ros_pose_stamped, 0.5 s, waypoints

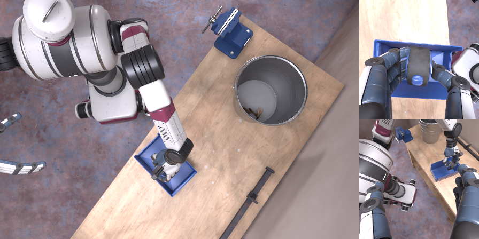R 419 -66 1461, -23 73 -64, 95 30 -1, 126, tips 0 -75 145, 23 74 147, 0 74 147, -23 74 147. L 561 251 1071, 27 -37 -89, -81 -58 -1, 25, tips 0 22 144, 23 -22 146, 0 -22 147, -23 -22 146. Camera 508 328 2251, -11 2 -99, 16 99 1
right_pose: {position: {x: 0.4190, y: -0.0660, z: 1.4613}, orientation: {x: -0.540, y: -0.729, z: -0.246, w: 0.343}}
right_gripper: {position: 0.1261}
right_thumb: {thumb_x: 0.0000, thumb_y: -0.0753, thumb_z: 0.1451}
right_index: {index_x: 0.0230, index_y: 0.0736, index_z: 0.1467}
right_middle: {middle_x: 0.0000, middle_y: 0.0736, middle_z: 0.1467}
right_ring: {ring_x: -0.0230, ring_y: 0.0736, ring_z: 0.1467}
left_pose: {position: {x: 0.5609, y: 0.2512, z: 1.0707}, orientation: {x: 0.864, y: -0.445, z: 0.209, w: 0.105}}
left_gripper: {position: 0.0254}
left_thumb: {thumb_x: 0.0000, thumb_y: 0.0215, thumb_z: 0.1441}
left_index: {index_x: 0.0230, index_y: -0.0215, index_z: 0.1462}
left_middle: {middle_x: 0.0000, middle_y: -0.0216, middle_z: 0.1466}
left_ring: {ring_x: -0.0230, ring_y: -0.0218, ring_z: 0.1463}

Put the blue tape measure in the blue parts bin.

right_pose: {position: {x: 0.4195, y: -0.0658, z: 1.4608}, orientation: {x: -0.540, y: -0.728, z: -0.245, w: 0.343}}
left_pose: {position: {x: 0.5603, y: 0.2507, z: 0.9854}, orientation: {x: 0.864, y: -0.445, z: 0.208, w: 0.106}}
left_gripper: {position: 0.0106}
left_thumb: {thumb_x: 0.0000, thumb_y: -0.0104, thumb_z: 0.1278}
left_index: {index_x: 0.0230, index_y: -0.0025, index_z: 0.1393}
left_middle: {middle_x: 0.0000, middle_y: -0.0014, middle_z: 0.1397}
left_ring: {ring_x: -0.0230, ring_y: -0.0026, ring_z: 0.1395}
